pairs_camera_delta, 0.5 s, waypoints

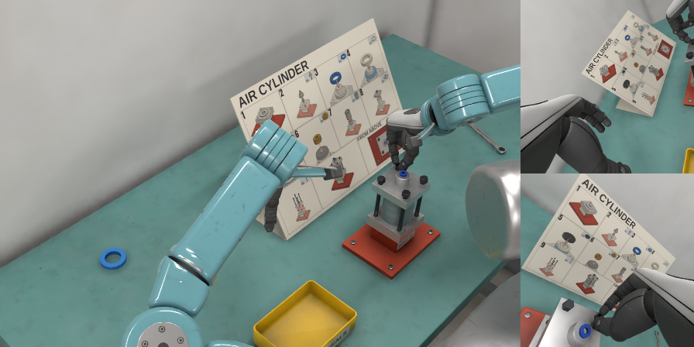R 255 -22 1291, 0 76 66, -44 -59 68, 1, tips 16 35 124, 16 58 126, 6 44 66. L 4 51 1116, 0 75 66, 27 64 -72, 63, tips 15 -8 125, 21 -86 126, 4 -86 126. Base. Camera 1005, 0 -75 -66

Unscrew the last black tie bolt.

R: position x=+1 y=+1 z=+1 rotation rx=+0.5 ry=-45.7 rz=-39.6 grip=-1 thumb thumb_x=-2 thumb_y=+2 thumb_z=-1 index index_x=+1 index_y=-5 index_z=-2 middle middle_x=+0 middle_y=+0 middle_z=+1 | L: position x=+0 y=+0 z=+1 rotation rx=-0.1 ry=+0.0 rz=+0.0 grip=+1 thumb thumb_x=+0 thumb_y=+0 thumb_z=+0 index index_x=+0 index_y=+0 index_z=+0 middle middle_x=+0 middle_y=+1 middle_z=-1 | base forward=+0 left=+0 turn_left=+0.0
